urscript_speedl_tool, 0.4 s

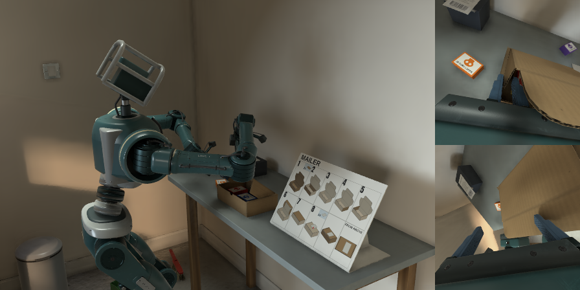R 64 584 1801, -15 81 57, 3 58 -82, 109. L 10 707 1877, 64 68 36, 54 -6 -84, 19. Base. Camera 811, -1 29 96, 100 3 0

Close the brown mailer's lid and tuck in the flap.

speedl(in_tool([-0.003, 0.004, 0.003, 0.00, 0.00, 0.00]), a=5) # right
rq_move(1) # right
speedl(in_tool([0.030, -0.087, -0.094, 0.06, -0.12, 0.00]), a=5) # left
rq_move(122) # left
set_base([0.000, 0.000, 0.000])
